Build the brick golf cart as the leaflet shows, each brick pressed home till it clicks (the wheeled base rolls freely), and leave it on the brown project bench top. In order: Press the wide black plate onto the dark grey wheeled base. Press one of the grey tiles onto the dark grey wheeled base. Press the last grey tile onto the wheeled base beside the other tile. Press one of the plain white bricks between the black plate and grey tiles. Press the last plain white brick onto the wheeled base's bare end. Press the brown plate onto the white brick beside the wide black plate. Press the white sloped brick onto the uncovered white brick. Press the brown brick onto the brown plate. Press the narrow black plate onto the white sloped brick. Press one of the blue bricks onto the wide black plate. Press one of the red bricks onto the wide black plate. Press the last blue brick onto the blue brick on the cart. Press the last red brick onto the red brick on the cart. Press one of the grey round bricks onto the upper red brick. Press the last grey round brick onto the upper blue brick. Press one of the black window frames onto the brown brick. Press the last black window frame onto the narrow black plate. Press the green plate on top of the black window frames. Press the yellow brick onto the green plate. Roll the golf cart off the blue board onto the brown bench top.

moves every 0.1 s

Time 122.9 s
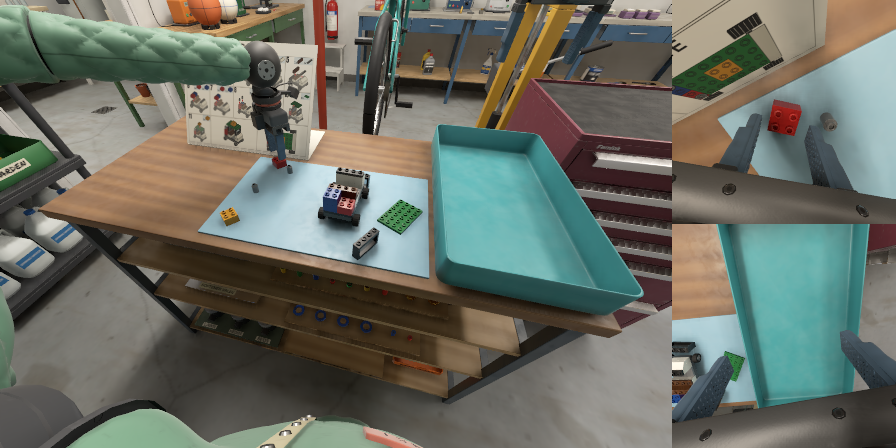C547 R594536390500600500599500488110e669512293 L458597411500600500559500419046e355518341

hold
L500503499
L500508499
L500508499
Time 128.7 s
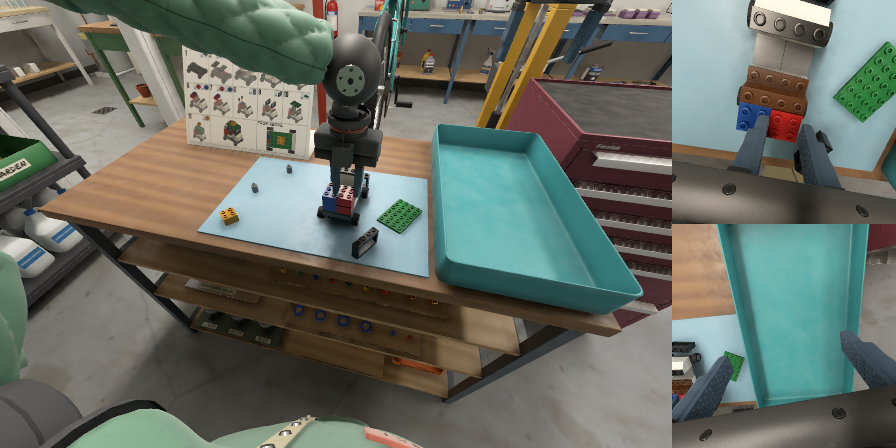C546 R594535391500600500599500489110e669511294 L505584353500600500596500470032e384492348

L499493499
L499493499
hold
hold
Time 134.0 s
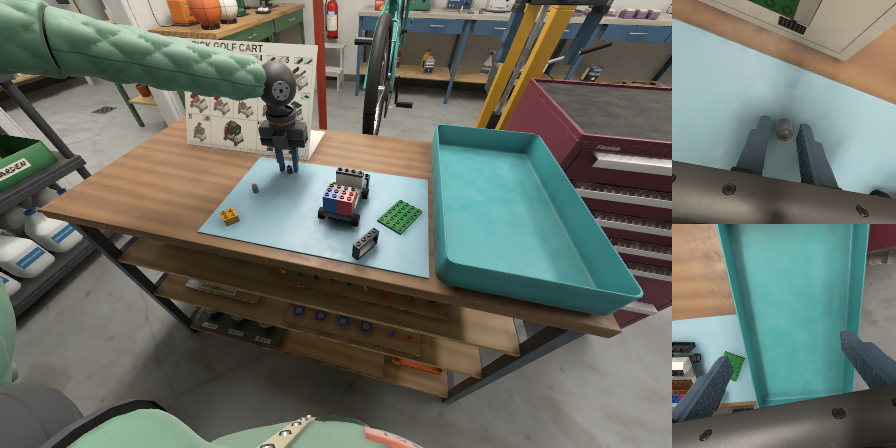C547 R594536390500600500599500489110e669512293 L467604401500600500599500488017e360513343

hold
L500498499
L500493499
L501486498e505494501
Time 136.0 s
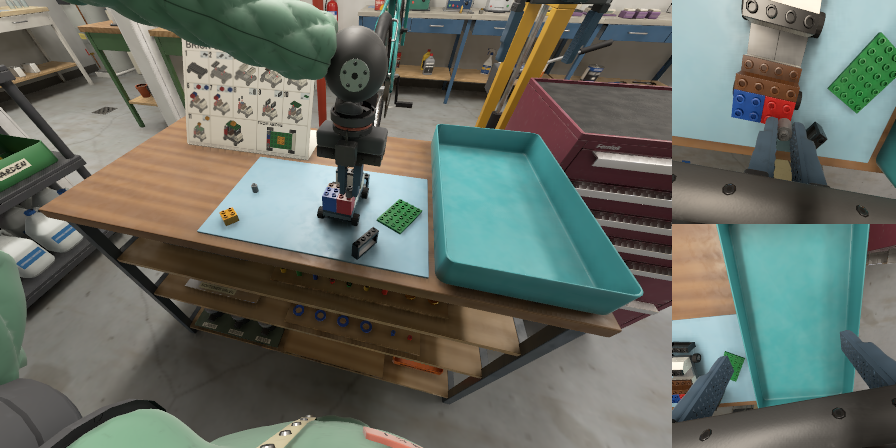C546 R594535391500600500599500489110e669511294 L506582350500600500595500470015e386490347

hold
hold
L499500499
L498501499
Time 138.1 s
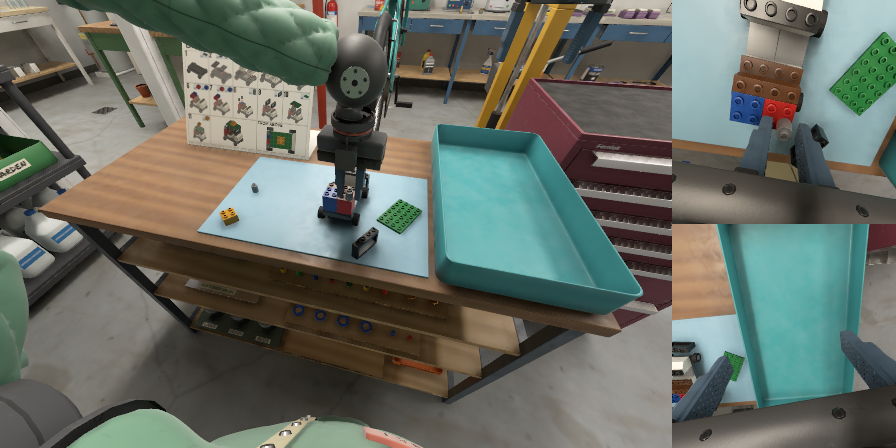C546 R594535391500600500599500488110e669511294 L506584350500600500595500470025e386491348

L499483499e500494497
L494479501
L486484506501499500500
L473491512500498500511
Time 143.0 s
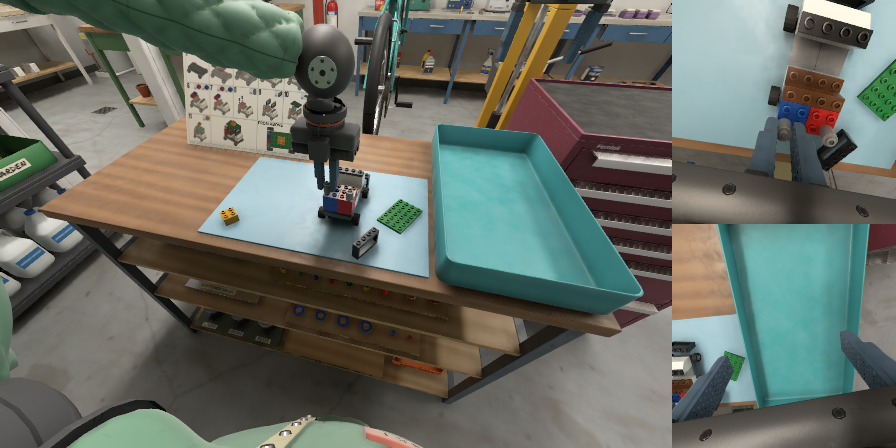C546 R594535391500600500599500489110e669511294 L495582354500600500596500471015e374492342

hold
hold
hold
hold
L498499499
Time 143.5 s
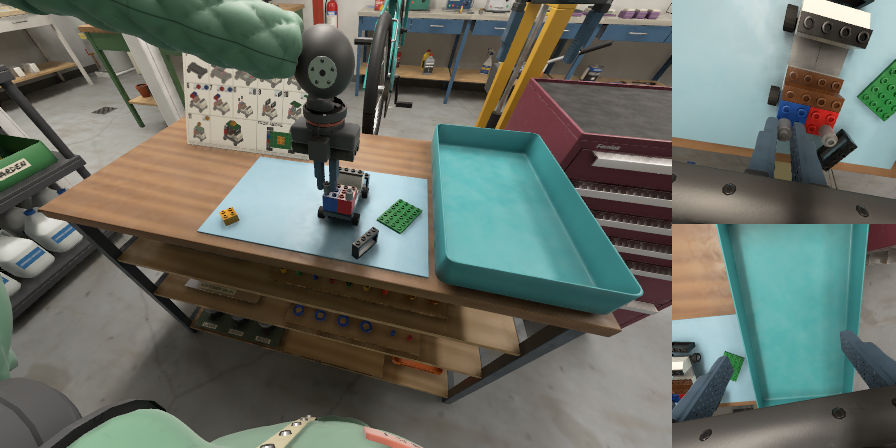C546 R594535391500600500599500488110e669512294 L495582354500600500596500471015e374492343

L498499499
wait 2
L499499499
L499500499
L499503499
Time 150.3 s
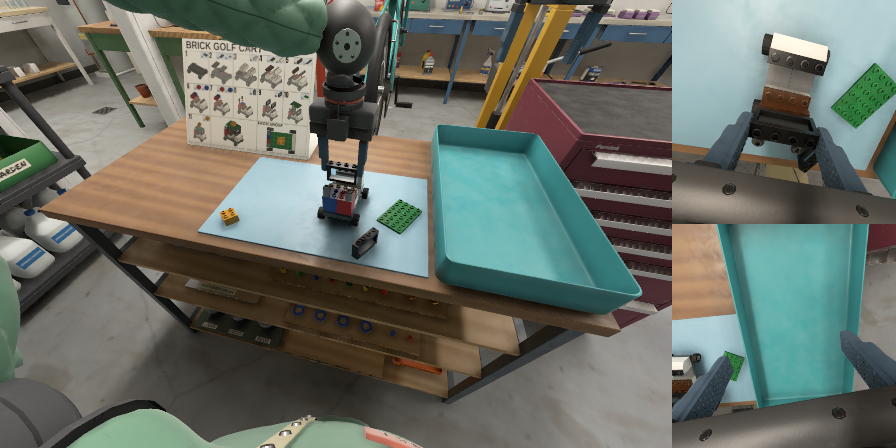C546 R594536391500600500599500488110e669512294 L503577360500600500596500471063e381490345

L499505498
L499501499
hold
hold
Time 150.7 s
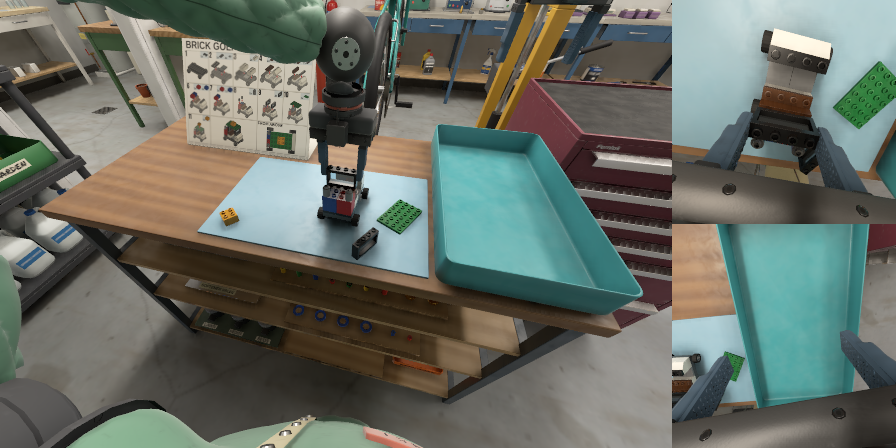C546 R594536391500600500599500489110e669512294 L503578359500600500596500470063e381491345

hold
hold
hold
L500499499
hold
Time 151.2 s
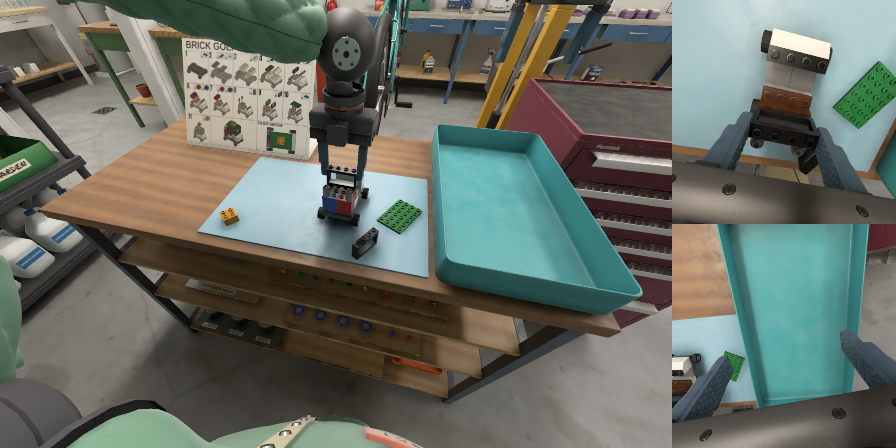C546 R594536391500600500599500488110e669512294 L503578359500600500596500470063e381491346

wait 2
L499499499
L499501499
L499503498
L499505499
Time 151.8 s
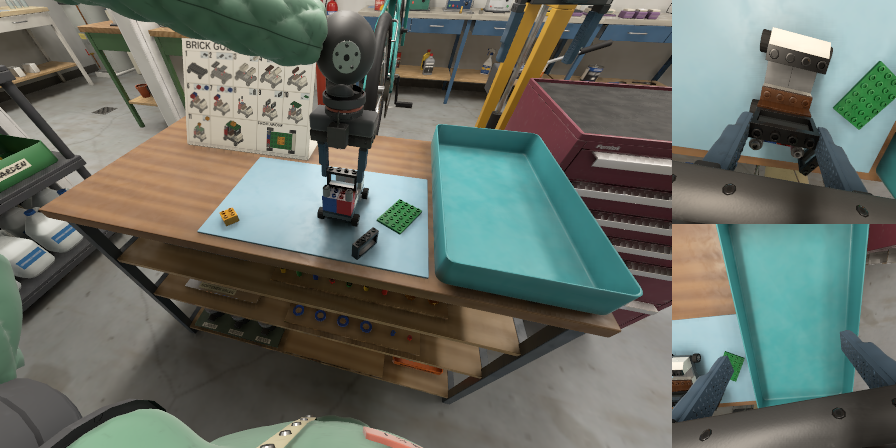C546 R594536391500600500599500489110e669512294 L503579359500600500596500470063e382491346

L499507499
L498509499
L498507499500500499500
L499504500
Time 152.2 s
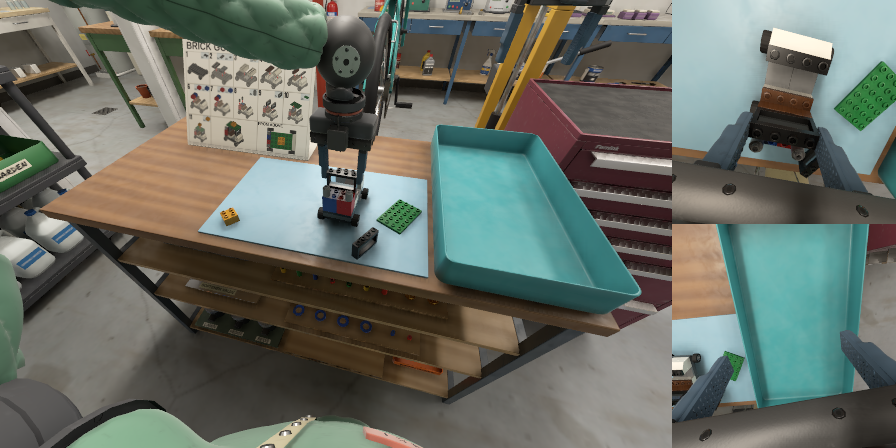C546 R594536391500600500599500488110e669512294 L503580359500600500596500471063e382492347

L499500500
hold
hold
hold
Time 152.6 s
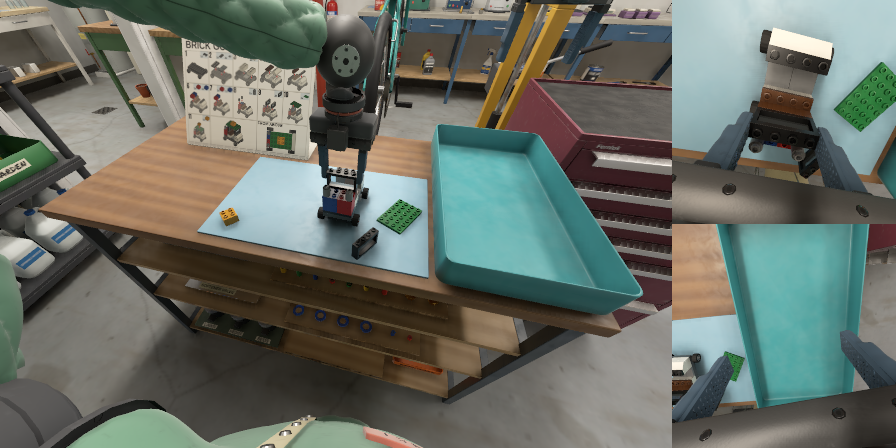C546 R594536391500600500599500489110e669512294 L503580359500600500596500471063e382492346

hold
L499499499
hold
L499499499500500500510
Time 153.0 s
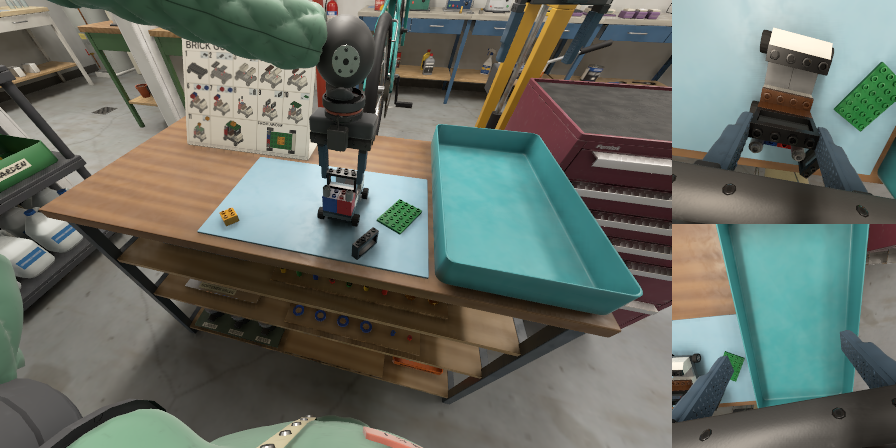C546 R594536391500600500599500489110e669512294 L503580359500600500596500471063e382492346

hold
hold
hold
L499497499
L499487499e502497499
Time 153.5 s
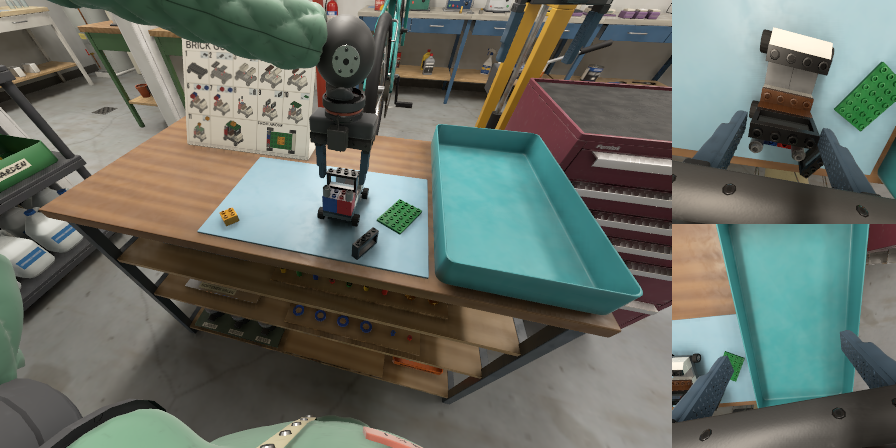C546 R594536391500600500599500489110e669512294 L503580359500600500596500471073e382492346

L499477499500501500500e500493496
L500479496500506500500
L502488493500513500511
L504495489500522500500
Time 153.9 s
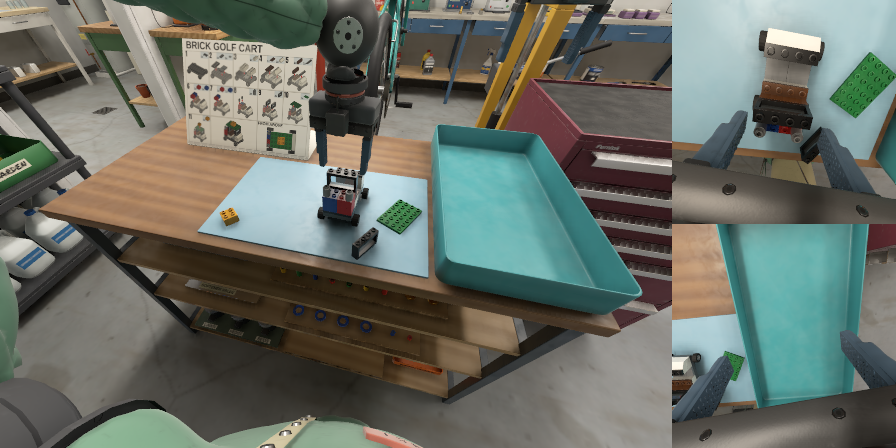C546 R594535391500600500599500488110e669512294 L503573358500600500592500462073e381489345

L505496485500531500500e505510509
L506495484500535500500e505510509
L506495483500535500500e506511510
L506497482500535500500e506513511
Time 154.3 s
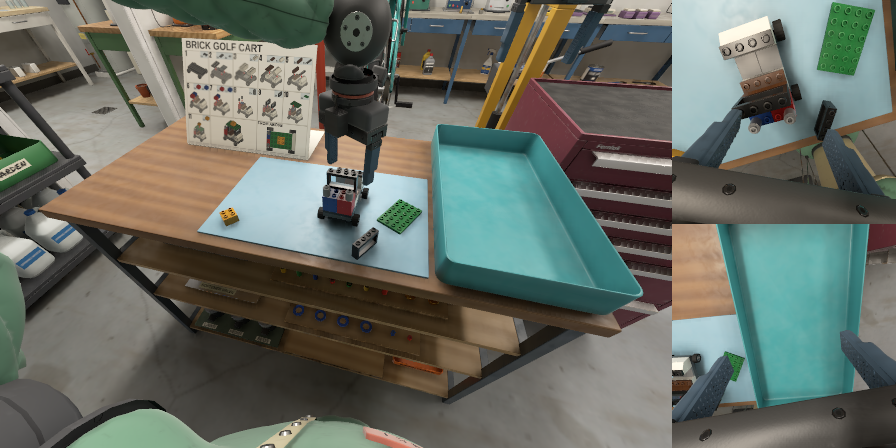C546 R594536391500600500599500489110e669512294 L506572351500600500563500422084e383492347

L506497483500535500500e506513511
L505498483500535500500e507513511
L506499483500536500500e507513511
L506500483500536500500e508514512
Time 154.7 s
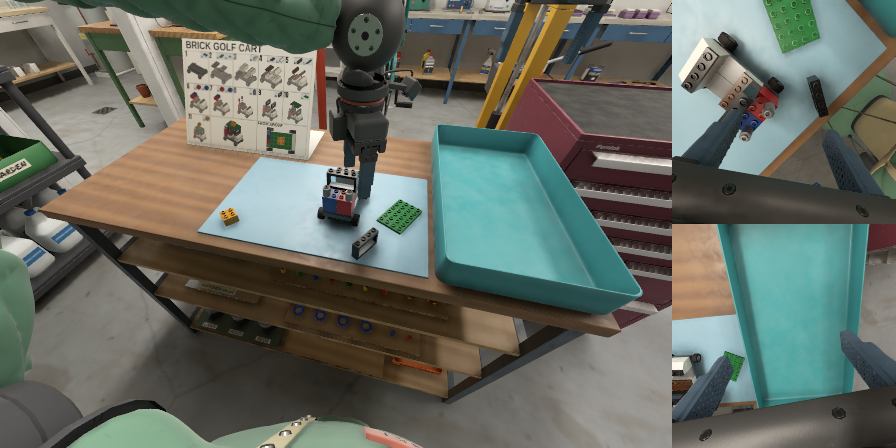C546 R594536391500600500599500489110e669512294 L509571344500600501515501401084e385496351

L506502483499536500500e509515512
L506511483499536500500e510520515
L506523482500536500500e512525518
L506529484500534500500e513528519
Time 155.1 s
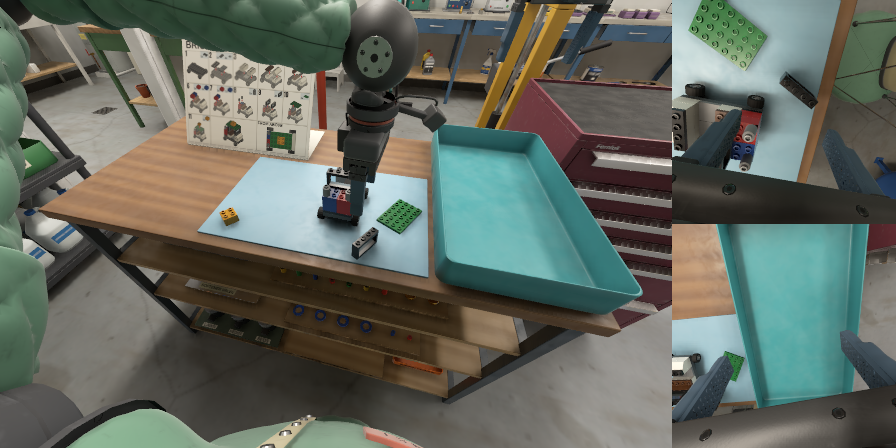C546 R594536391500600500599500488110e669512294 L512577338500600500462500408084e389503356

L505530485500531500500e513526517
L504531487500525500500e512525515
L502529491500516499500e507524512
L500518495500508499500e504517507
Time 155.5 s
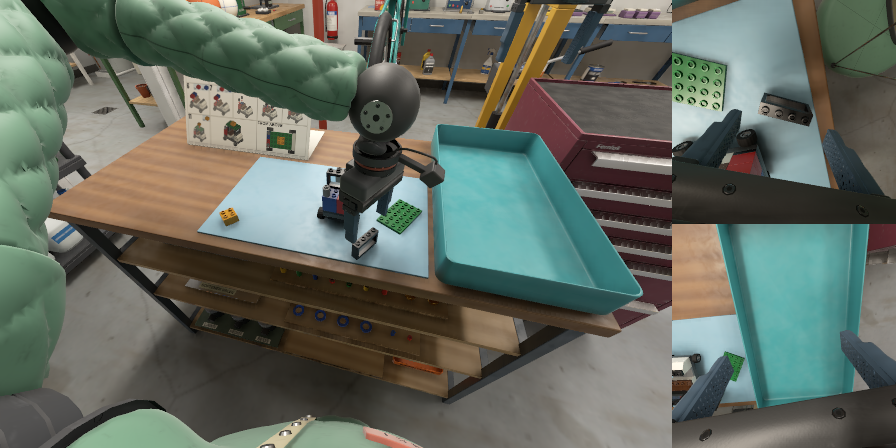C546 R594536391500600500599500489110e669511294 L514590333500600500431500428084e394512362

L499506498
hold
hold
L499510499
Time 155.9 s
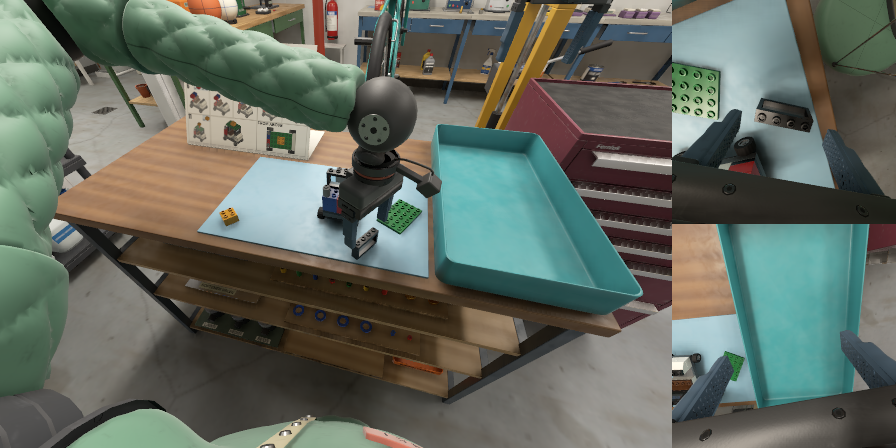C546 R594535391500600500599500489110e669511294 L514592332500600500429500429084e394513362

L499521499
L499519499
L499510499500500500460
L499503499500500500460
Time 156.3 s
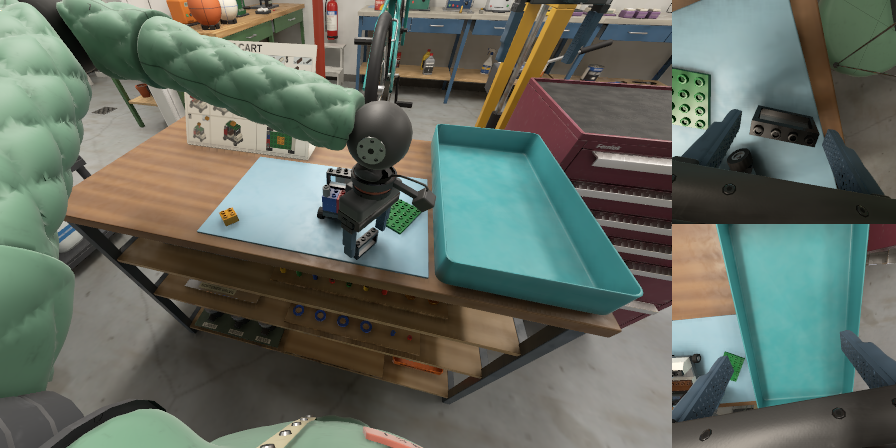C547 R594536391500600500599500489110e669511294 L514599332500600500429500429078e395517364

L499500499500500500460
L499499499500500500490
L499498499500500500490
L499490499500500500490
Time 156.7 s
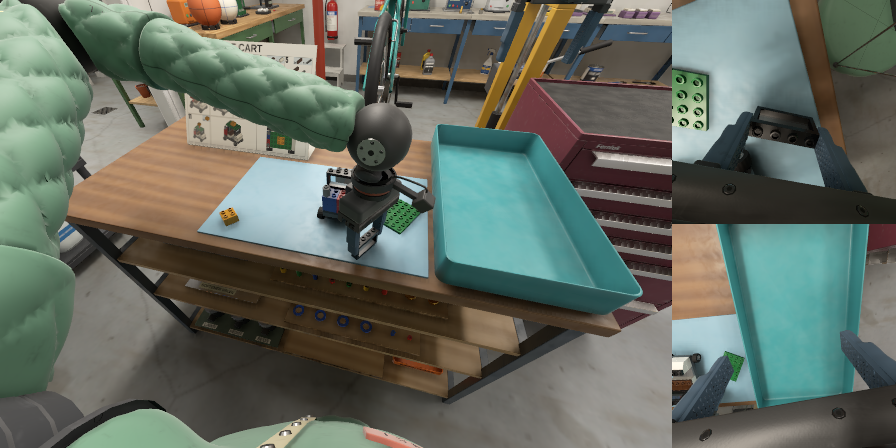C546 R594535391500600500599500488110e669511294 L514599332500600500429500429063e395518364

L499481499e498490496
L499474499
L500469500500499500500
L499466504500493500500
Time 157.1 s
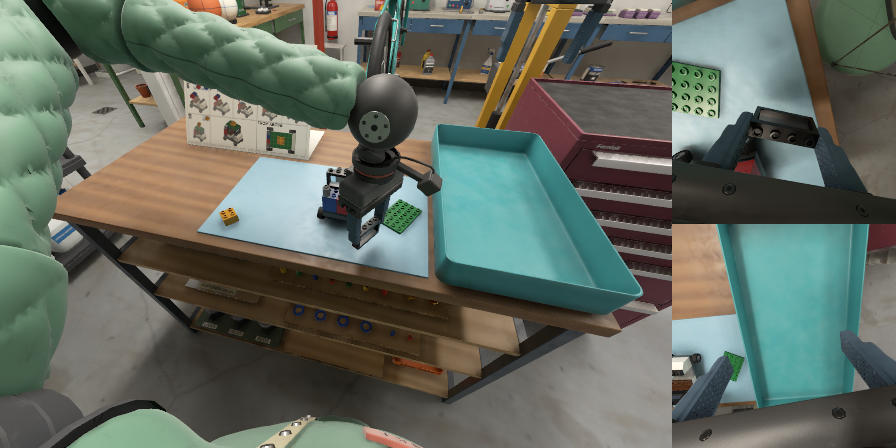C546 R594535391500600500599500489110e669511294 L514589332500600500430500429063e394512362

L497462509500486500500
L496461516500476500500e489480488
L495460522500468500500e489478486
L495464523500466500500e491479486
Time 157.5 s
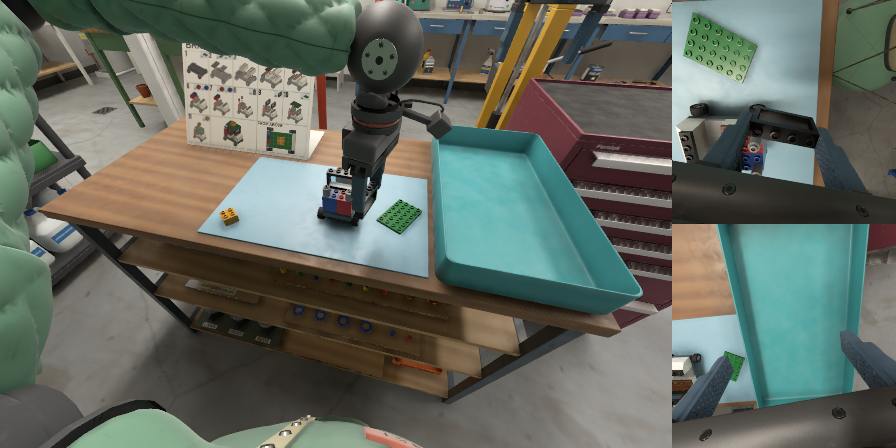C546 R594536391500600500599500489110e669511294 L513575338500600500451500413063e389502356

L495468524500464500500e492481487
L495479525501464500500e495487491
L495491525501464500500e497492495
L495498525500464500500e499494496
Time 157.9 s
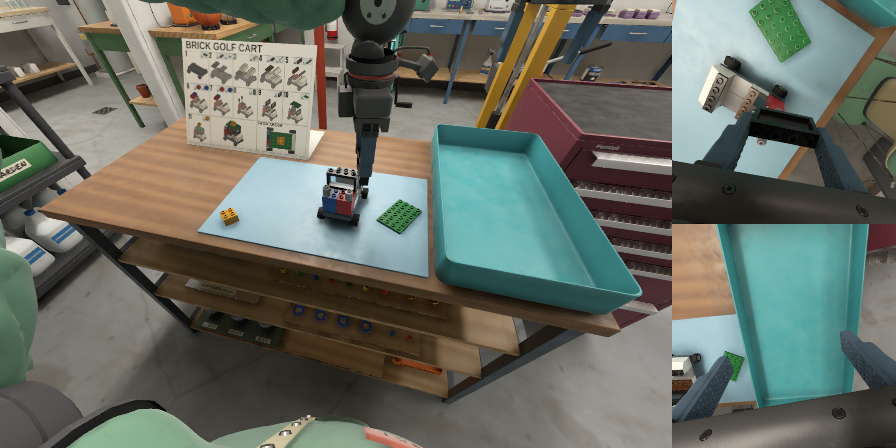C546 R594536391500600500599500488110e669512294 L511565350500600500509500400063e386495351

L495499525500465500500e500495497
L495499524501465500500e501495497
L495500524501464500500e502495498
L494502524500464500500e503496499
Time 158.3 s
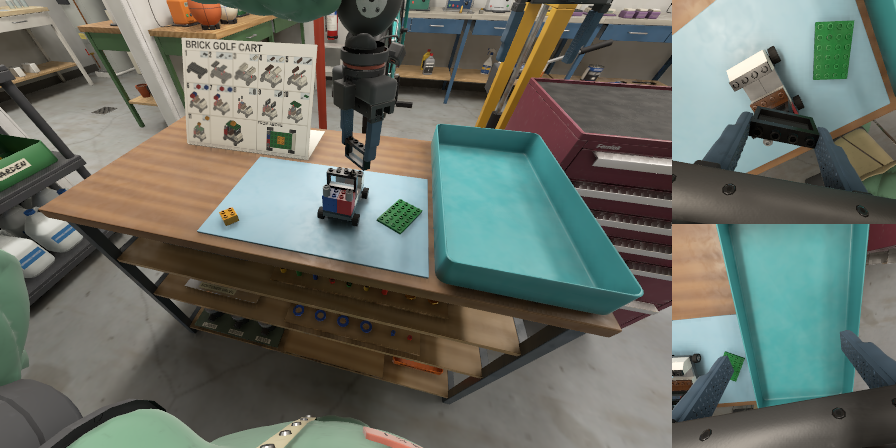C546 R594535391500600500599500489110e669511294 L510565360500600500553500415063e386491348

L494503524500465500500e504496500
L495511523501466500500e505500503
L496520522501468500500e507504506
L496524516501477500500e507507508
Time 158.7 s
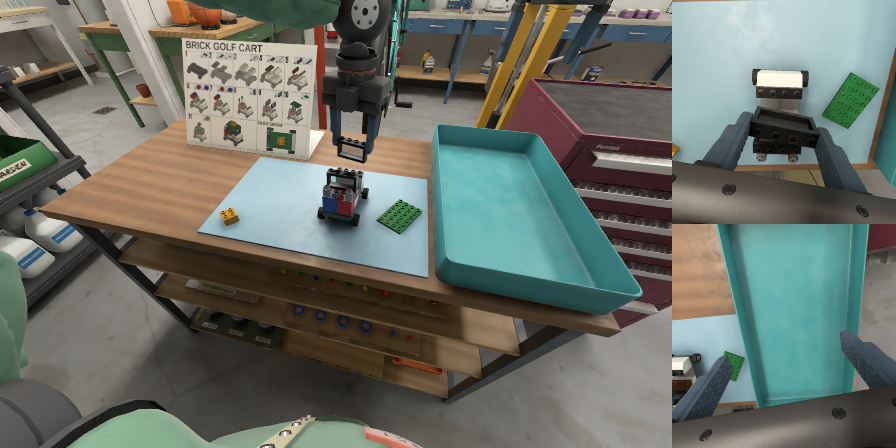C546 R594536391500600500599500488110e669512294 L508570371500600500591500457063e387489348

L497524510500485500500e505508508
L498516503500493499500
L499509500
L499503499
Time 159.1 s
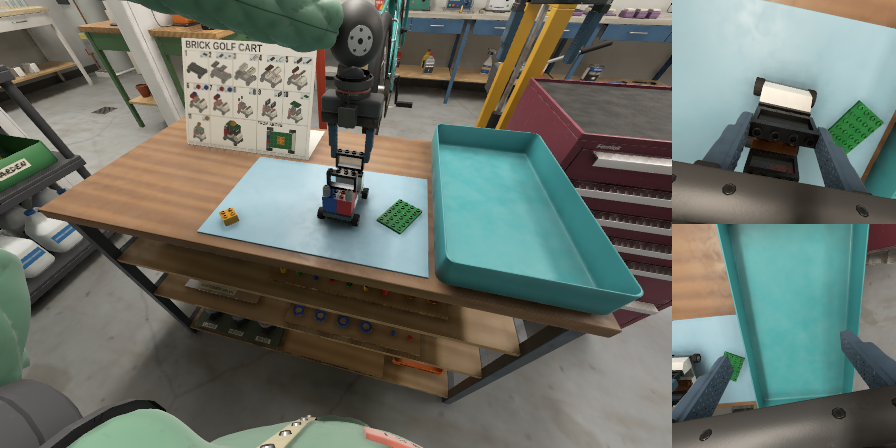C547 R594536390500600500599500489110e669511294 L508578374500600500596500471063e387491349

hold
hold
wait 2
L499499499
L498502499500499500500
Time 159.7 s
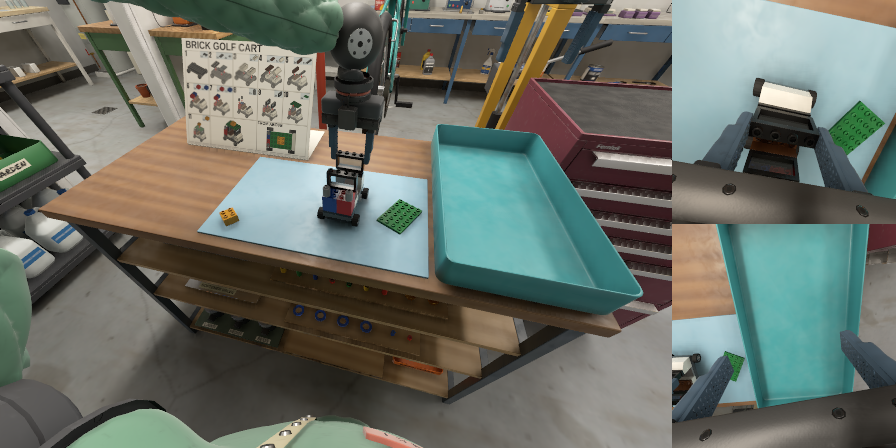C546 R594536391500600500599500488110e669511294 L508579374500600500596500471063e387492349

L498505499
L499507499
L499508499
L499504499500500500500
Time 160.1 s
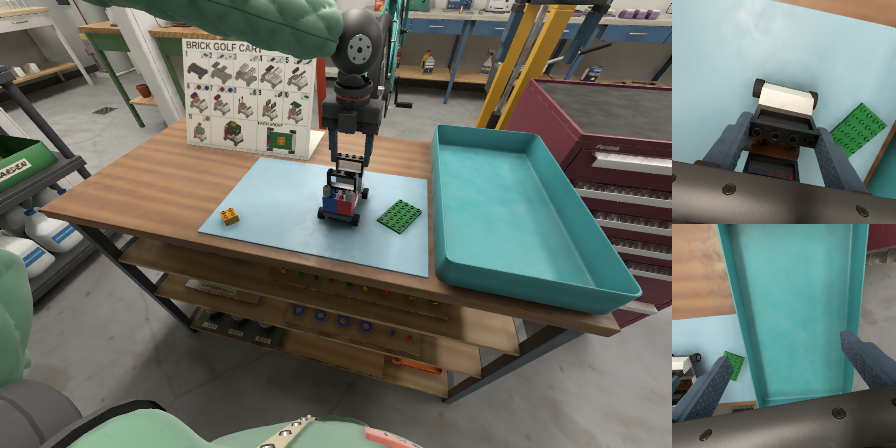C546 R594536391500600500599500489110e669512294 L508580375500600500596500471063e388492350

L499500499
L499499499
hold
hold
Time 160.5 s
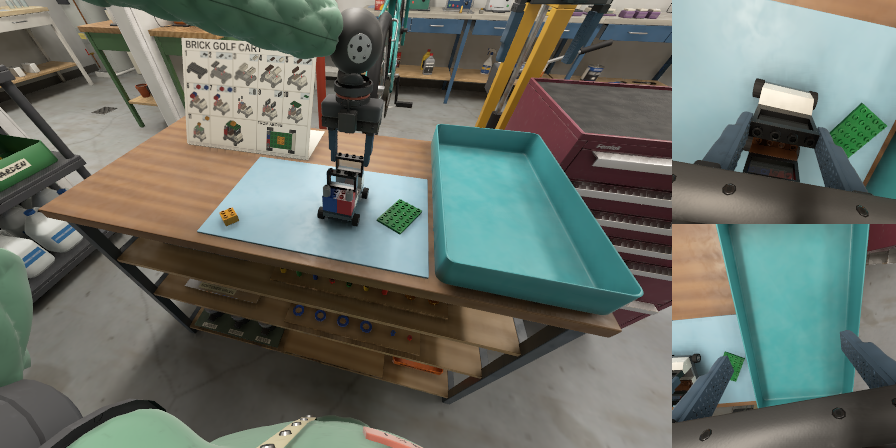C546 R594536391500600500599500489110e669512294 L507580374500600500596500471063e387492350

hold
hold
hold
L499499499500500500510
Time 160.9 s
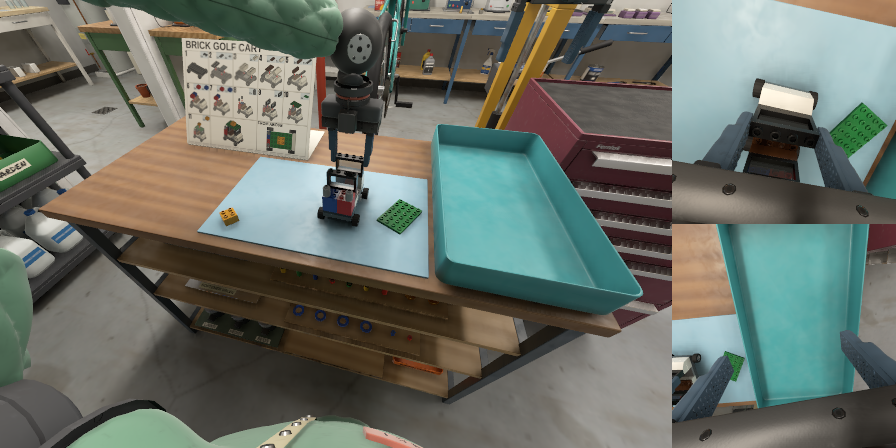C546 R594535391500600500599500489110e669511294 L507580374500600500596500471063e387492350

hold
hold
hold
hold
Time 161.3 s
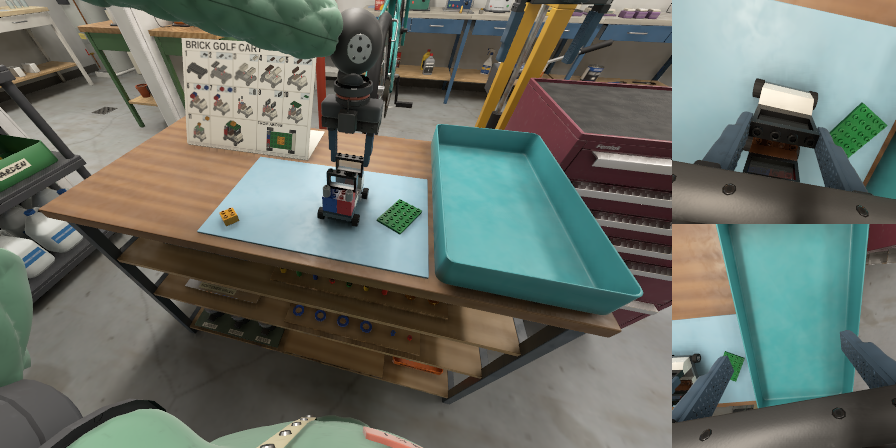C546 R594536391500600500599500489110e669512294 L507580374500600500596500471066e387492350

hold
L499497499
L499484499
L501472498500501500500e503492497
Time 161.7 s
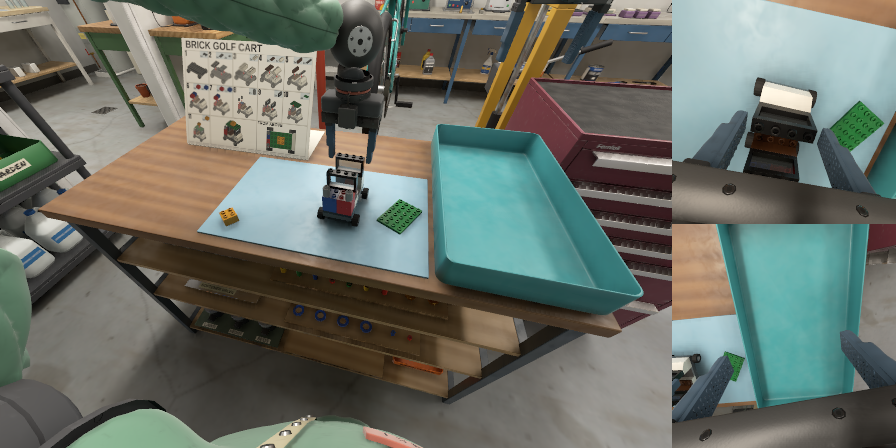C547 R594536391500600500599500488110e669511293 L508576374500600500596500471073e387492349

L509475493500504500500e510492500
L520485488500509500511e520496507
L535492481500515500500e533499514
L546495475500520500500e544500518
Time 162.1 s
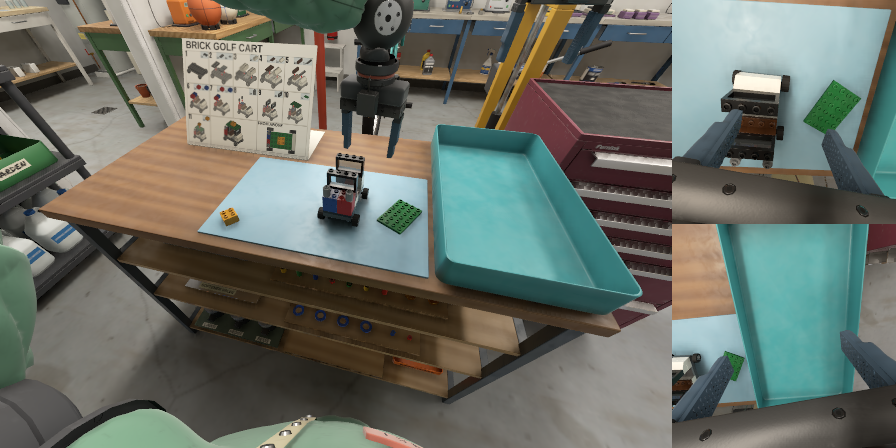C546 R594536391500600500599500488110e669512294 L519570368500600500590500455084e395488350

L549500472500521500500e548503519
L546506473500520500500e547507518
L533519479500515499500e537513517
L520530486500510499500
